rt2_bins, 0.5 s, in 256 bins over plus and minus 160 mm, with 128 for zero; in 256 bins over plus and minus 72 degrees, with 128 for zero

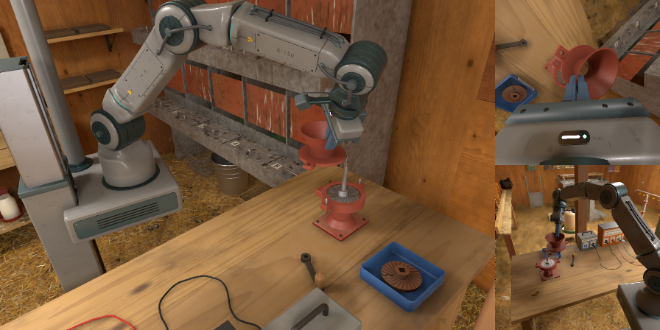R 458 -402 279, 15 48 -86, 26 82 51, 3. Base. Camera -3 -961 638, 36 79 -50, 89 -45 -6

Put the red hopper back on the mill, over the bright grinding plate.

0 162 119 122 128 127 103 254 128 128 128
